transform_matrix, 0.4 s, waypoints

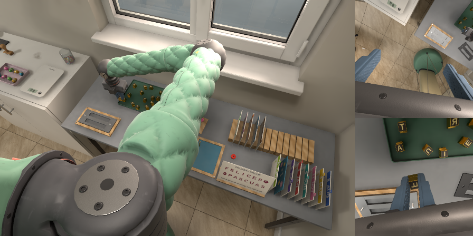R 716 55 872, 0 0 -100, -18 -98 0, 15. L 678 425 1416, 0 0 -100, 0 -100 0, 110. Base. Camera 46 -337 1783, 51 7 -85, 7 -100 -4
right matrix: 0.984 -0.181 0.003 0.716 -0.181 -0.984 -0.004 0.055 0.004 0.003 -1.000 0.872; gripper: 0.015
left matrix: 1.000 0.000 -0.002 0.678 0.000 -1.000 -0.001 0.425 -0.002 0.001 -1.000 1.416; gripper: 0.110
base: 0.000 0.000 0.000

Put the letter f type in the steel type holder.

right matrix: 0.922 0.387 -0.003 0.683 0.387 -0.922 -0.002 0.088 -0.003 0.001 -1.000 0.871; gripper: 0.000
left matrix: 1.000 0.000 -0.001 0.678 0.000 -1.000 0.000 0.425 -0.001 0.000 -1.000 1.416
